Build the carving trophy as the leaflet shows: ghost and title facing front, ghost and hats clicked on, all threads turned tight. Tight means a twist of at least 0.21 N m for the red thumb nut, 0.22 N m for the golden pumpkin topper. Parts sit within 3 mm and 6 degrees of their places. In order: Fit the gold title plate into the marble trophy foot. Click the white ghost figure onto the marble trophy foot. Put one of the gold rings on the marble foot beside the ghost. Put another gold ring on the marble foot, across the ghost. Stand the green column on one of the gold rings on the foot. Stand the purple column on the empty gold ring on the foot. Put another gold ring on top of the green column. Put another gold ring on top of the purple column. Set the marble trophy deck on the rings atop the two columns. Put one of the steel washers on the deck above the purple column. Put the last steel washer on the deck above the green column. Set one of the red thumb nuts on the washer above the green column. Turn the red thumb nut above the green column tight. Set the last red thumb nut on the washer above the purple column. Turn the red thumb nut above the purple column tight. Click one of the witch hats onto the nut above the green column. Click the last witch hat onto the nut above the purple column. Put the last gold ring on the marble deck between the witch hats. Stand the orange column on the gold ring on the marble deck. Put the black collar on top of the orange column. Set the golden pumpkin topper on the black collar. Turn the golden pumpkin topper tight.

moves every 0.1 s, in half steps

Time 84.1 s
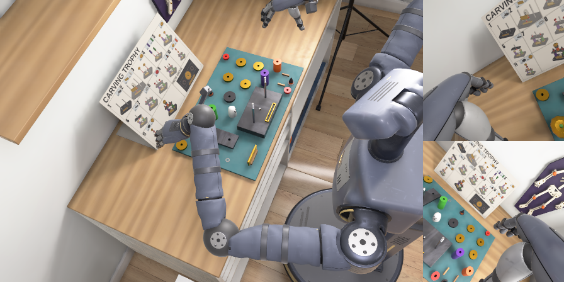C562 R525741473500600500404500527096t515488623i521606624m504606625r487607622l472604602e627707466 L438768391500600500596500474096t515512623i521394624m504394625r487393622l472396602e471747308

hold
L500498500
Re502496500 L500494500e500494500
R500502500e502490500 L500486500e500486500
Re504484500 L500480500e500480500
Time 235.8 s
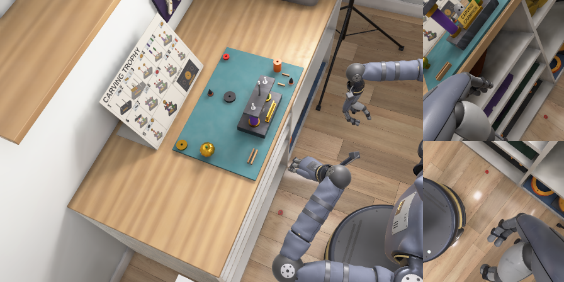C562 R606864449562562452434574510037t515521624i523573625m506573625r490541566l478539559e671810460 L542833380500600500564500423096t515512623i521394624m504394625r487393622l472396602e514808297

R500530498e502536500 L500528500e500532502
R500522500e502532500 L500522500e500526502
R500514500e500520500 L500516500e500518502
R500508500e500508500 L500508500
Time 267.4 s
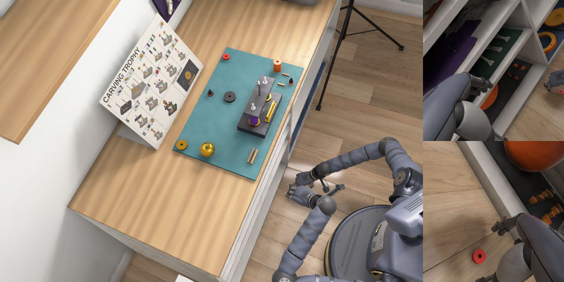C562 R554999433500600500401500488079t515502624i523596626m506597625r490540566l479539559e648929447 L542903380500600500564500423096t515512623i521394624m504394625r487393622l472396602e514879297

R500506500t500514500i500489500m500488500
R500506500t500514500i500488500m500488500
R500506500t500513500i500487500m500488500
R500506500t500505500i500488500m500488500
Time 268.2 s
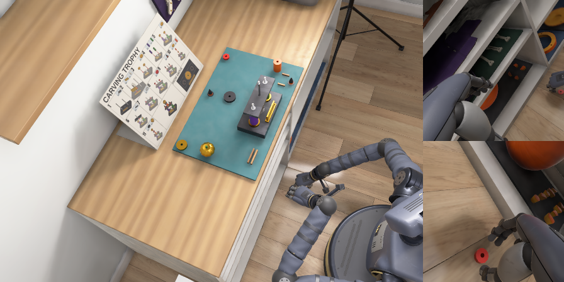C562 R554999433500600500401500488040t515519624i523574625m506574625r490540566l479539559e648931446 L542903380500600500564500423096t515512623i521394624m504394625r487393622l472396602e514879297

R500506500t501507499i500496499m500495499r500500499l500500499
R500506500t500502500i500498500m500499500r499500500l501500500
R500506500t500510499i500495500m500495499r500500498l500500499
R500506500t499498501i500501501m500502501r500500501l500500501
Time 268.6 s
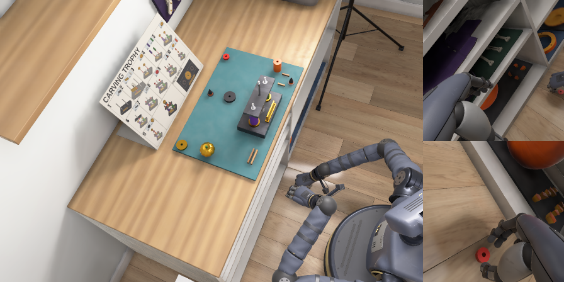C562 R555999433500600500401500488031t515525624i523571625m506570625r490540565l479539559e647931445 L542903380500600500564500423096t515512623i521394624m504394625r487393622l472396602e514879297

R500504500
R500504500
R500506500m500501500
R500506500
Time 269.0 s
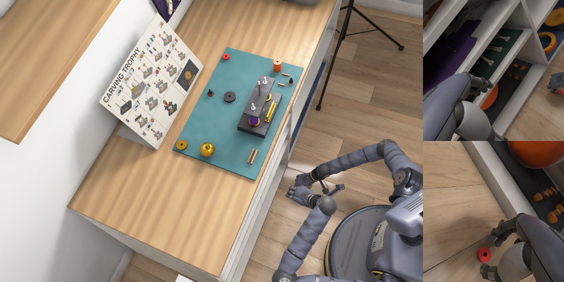C562 R555999433500600500401500488037t515521625i523573626m506573626r490540566l478539560e647932445 L542903380500600500564500423096t515512623i521394624m504394625r487393622l472396602e514879297

R500506500
R500504500
R500506500
R500514500
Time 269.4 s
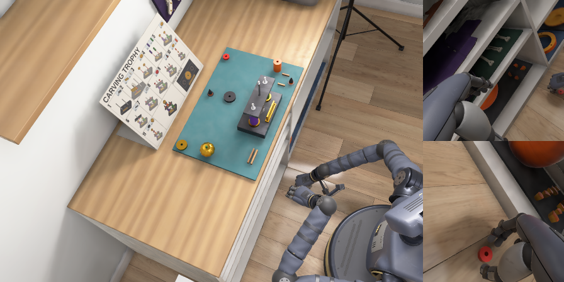C562 R554999433500600500401500488037t515521625i523573626m506573625r490540566l478539560e646932445 L542903380500600500564500423096t515512623i521394624m504394625r487393622l472396602e514879297

R500520500t500506500i500494500m500495500
R500518500
R498510500t500506500i500493500m500495500
Rt500506500i500494500m500495500
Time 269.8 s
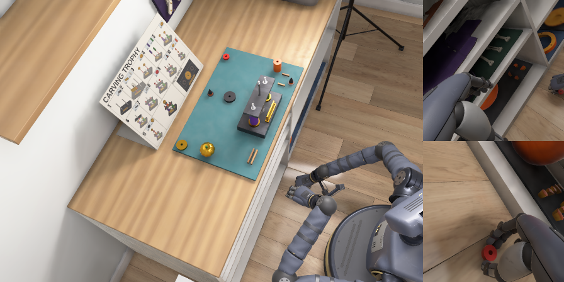C562 R554999433500600500401500488025t515527625i523567626m506568625r490540566l478539560e645933443 L542903380500600500564500423096t515512623i521394624m504394625r487393622l472396602e514879297

R500502500m500495500
Rt501506498i500496499m500498499r500500499l501500499
R502504500t501510497i499495498m500497498r500500497l501500497
Rt501511497i499495498
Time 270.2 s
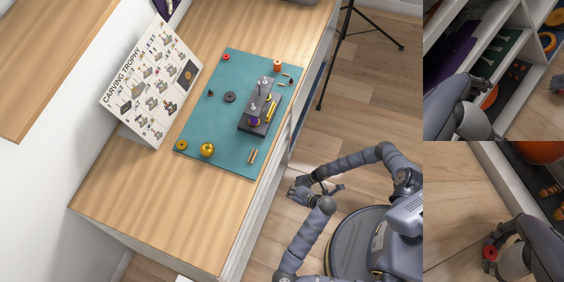C562 R554999433500600500401500488021t515529624i524565626m506565625r490540564l479539558e645934443 L542903380500600500564500423096t515512623i521394624m504394625r487393622l472396602e514879297

R500502500t501512497i499493498m500496499r500500497l501500497
Rt502514496i499492498m500495498r500500497l501500497
Rt502516495i499491497m500494498r500500497
R500496500t503519494i499490497m500492497r500500497l500500498
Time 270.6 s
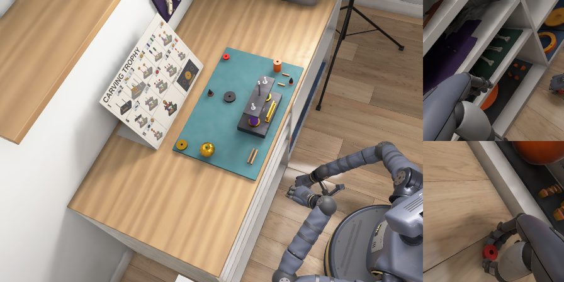C562 R554999433500600500401500488020t515530624i524564625m506565625r490540561l480539555e645934443 L542903380500600500564500423096t515512623i521394624m504394625r487393622l472396602e514879297

R500476500500496500500t502516495i499491497m500493498r500500497l500500498
R500452500500492500500t502512496i499492498m500495498l500500498
R500430500500488500500r500501497l500501498
R500416500500486500500
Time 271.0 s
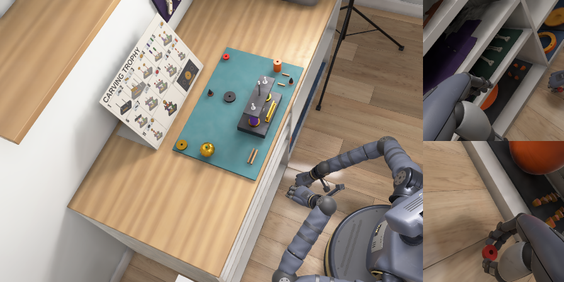C562 R555999433500600501402500482020t515530624i524564625m506565625r490541558l479540552e647929447 L542903380500600500564500423096t515512623i521394624m504394625r487393622l472396602e514879297

R502406498500486500500t502514496
R504402496498486500500t502516495i498491497m500494498r499501499l500501499
R504398496498486500500t502518494i498490496m500493497
R504396496500486500500t503519494i498489496m500492497r499501499l500501499
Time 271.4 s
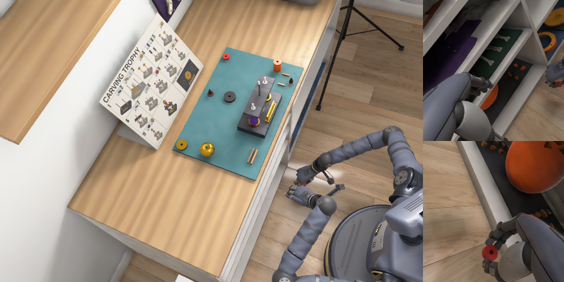C562 R555992432500600500404500472019t515530624i524564625m506565624r490542557l478541551e650917454 L542903380500600500564500423096t515512623i521394624m504394625r487393622l472396602e514879297

R504396494500486500500t503520494m500491497r500502499l500501499e510442527
R504396494498486500500i498489497
R504394496498484500500
R504394494500484500500
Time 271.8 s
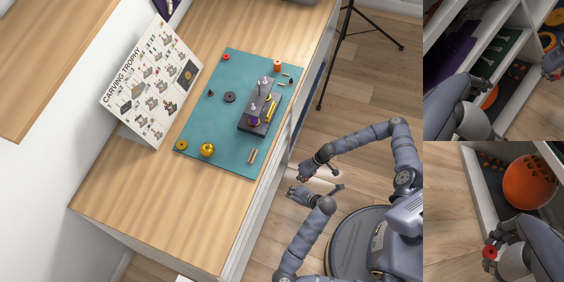C562 R556970431500600500408500461018t516531624i525564625m506564625r490543556l478542550e653906459 L542903380500600500564500423096t515512623i521394624m504394625r487393622l472396602e514879297

R504394494500486500500
R504396494498486498500
R504396496498486498500
R504398496500486500500
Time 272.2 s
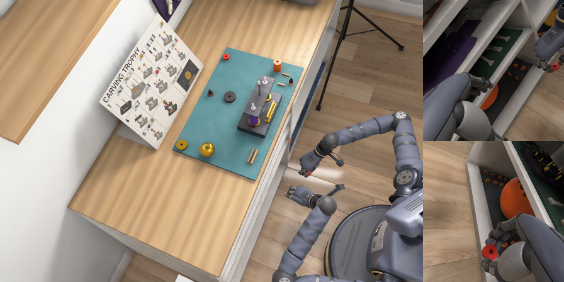C562 R557947430500600500412500452018t516531624i525565625m506564625r490543556l478542550e654898462 L542903380500600500564500423096t515512623i521394624m504394625r487393622l472396602e514879297

R504404496500486500500
R502414496500486500500
R502430496500488500500
R502448498500492498500
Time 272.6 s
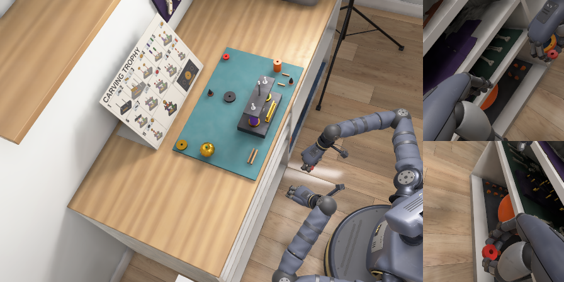C562 R558930429500600501417500444018t516531624i525565625m506564625r490543556l478542550e653894463 L542903380500600500564500423096t515512623i521394624m504394625r487393622l472396602e514879297

R502472498
R500490500i497487496m500492497
hold
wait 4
R498500498
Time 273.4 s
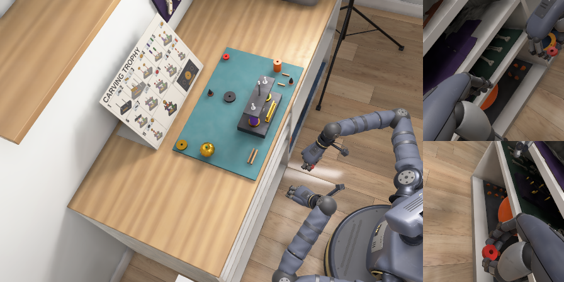C562 R558928429500600501418501443018t516531624i524564625m506564625r490543556l478542550e652893463 L542903380500600500564500423096t515512623i521394624m504394625r487393622l472396602e514879297

hold
hold
hold
R500498500t501518494 L500498500
R500494500e500492500 L500494500
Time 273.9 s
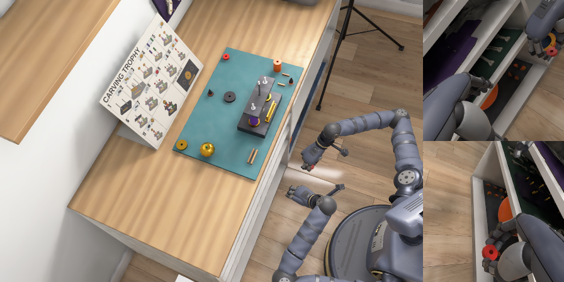C562 R558928429500600500418501443019t515531624i524564625m506564625r490543556l478542550e652893463 L542903380500600500564500423096t515512623i521394624m504394625r487393622l472396602e514879297

R500486500e500484500 L500488500
R500480500e502476500 L500480500e500482500
R500474500t502515495i498489497m500494498e502472500 L500474500e500478500
R500468500t501512496i498491497m500495498e502466500 L500468500e500470500
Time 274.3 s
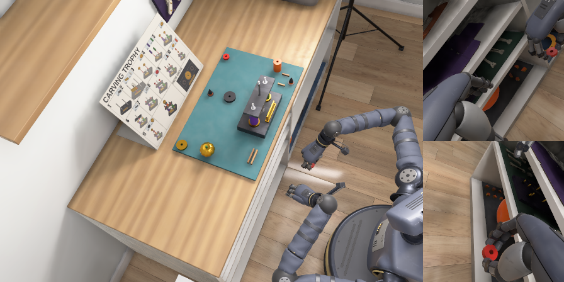C562 R558923429500600500418501443019t515531624i524564625m506564625r490543556l478542550e652889463 L542898380500600500564500423096t515512623i521394624m504394625r487393622l472396602e514875298

R500462500e502460500 L500462498e500462500
R500456500e502454500 L500456498e500456500
R500450500m500496499e502450500 L500450500e500450500
R500444500e500450500 L500446500e500446500
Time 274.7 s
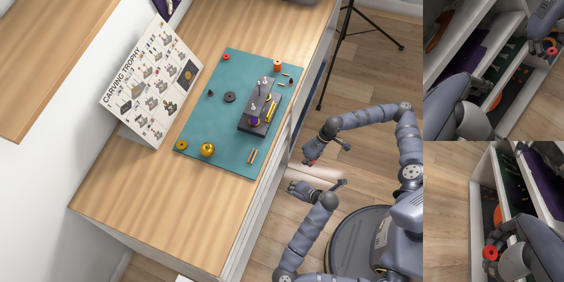C562 R558913429500600501418501443019t515530624i524564625m506564625r490543556l478542550e652879463 L542888380500600500564500423096t515512623i521394624m504394625r487393622l472396602e514866298

R500440500e500452500 L500440500e500446502
R500444500e500454500 L500444500e500450502
R500450500e500454500 L500450500e500452502
R500454500e502454500 L500456500e500454500
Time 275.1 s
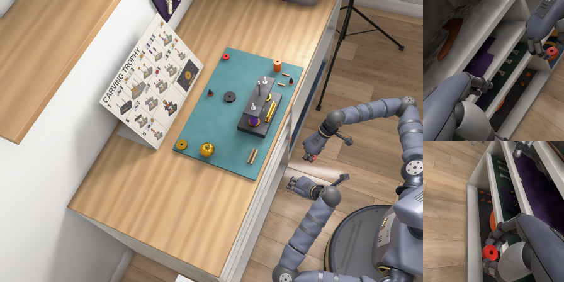C562 R558901429500600501418501443019t515530624i524564625m506564625r490543556l478542550e652869463 L542876380500600500564500423096t515512623i521394624m504394625r487393622l472396602e514854298

R500456498e502454500 L500458500e500454500
R500454498e502454500 L500454500e500454500
R500452500e500454500 L500452500e500454500
R500452500t503513496e500454500 L500452500e500454500
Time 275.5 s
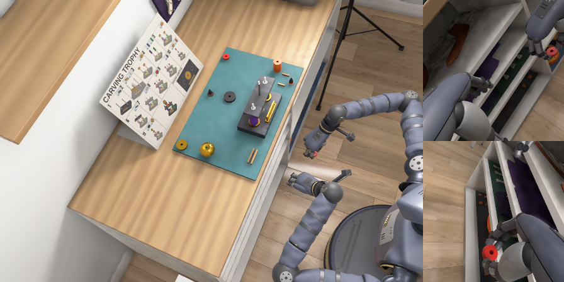C562 R558891429500600501418501443019t515530624i524564625m506564625r490543556l478542550e652859463 L542866380500600500564500423096t515512623i521394624m504394625r487393622l472396602e514844298

R500452500e502454500 L500454500e500454500
R500452500e502452500 L500454500e500454500
R500456500e502454500 L500456498e500454500
R500456500e502454500 L500456498e500454500
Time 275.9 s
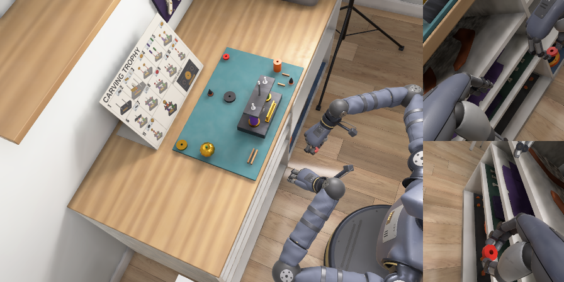C562 R558881429500600500418501443019t516530624i524564625m506564625r490543556l478542550e652849463 L542857380500600500564500423096t515512623i521394624m504394625r487393622l472396602e514834298

R500454500e500454500 L500454500e500454500
R500452500e500454500 L500452500e500452502
R500454500e502454500 L500454500e500454500
R500454500e502454500 L500454500e500454500
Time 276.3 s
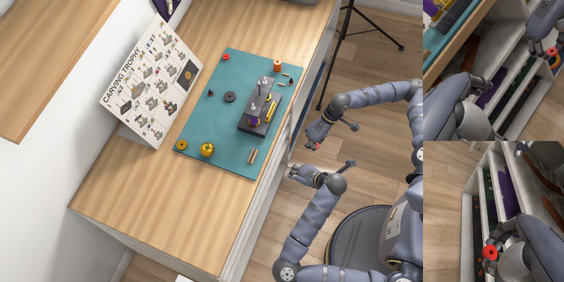C562 R558871429500600500418501443019t516530624i524564625m506564625r490543556l478542550e652839463 L542847380500600500564500423096t515512623i521394624m504394625r487393622l472396602e514824298

R500454500t501513497i498490497e500454500 L500454500e500454500
R500452500e500454500 L500454500e500454500
R500454498e500454500 L500454500e500454500
R500454498e502454500 L500454500e500454500
